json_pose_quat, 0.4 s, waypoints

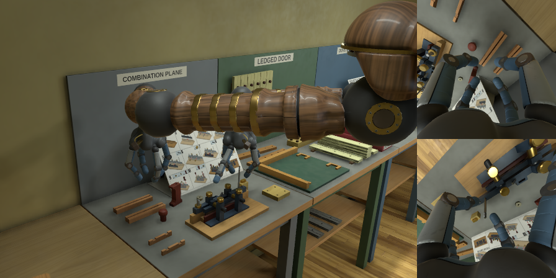R 733 1 142, 0 0 -100, 95 30 0, 41, tips 0 -36 179, 146 0 158, 0 25 180, -146 0 157. L 851 313 168, 0 0 -100, 6 100 0, 56, tips 0 38 179, 38 0 179, 0 -38 179, -38 0 179. Base. Camera -248 854 728, 76 -55 -33, -58 -81 1
{"right": {"position": [0.733, 0.001, 0.142], "rotation": [0.001, 0.590, 0.808, 0.002], "gripper": 0.041, "thumb": [0.000, -0.036, 0.179], "index": [0.146, 0.000, 0.158], "middle": [0.000, 0.025, 0.180], "ring": [-0.146, 0.000, 0.157]}, "left": {"position": [0.851, 0.313, 0.168], "rotation": [0.001, -0.031, -1.000, 0.001], "gripper": 0.056, "thumb": [0.000, 0.038, 0.179], "index": [0.038, 0.000, 0.179], "middle": [0.000, -0.038, 0.179], "ring": [-0.038, 0.000, 0.179]}, "base": [0.000, 0.000, 0.000]}

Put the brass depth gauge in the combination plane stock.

{"right": {"position": [0.742, -0.025, 0.142], "rotation": [0.000, 0.597, 0.802, 0.001], "gripper": 0.025, "thumb": [0.000, -0.025, 0.177], "index": [0.143, 0.000, 0.160], "middle": [0.000, 0.015, 0.176], "ring": [-0.143, 0.000, 0.160]}, "left": {"position": [0.851, 0.313, 0.167]}}
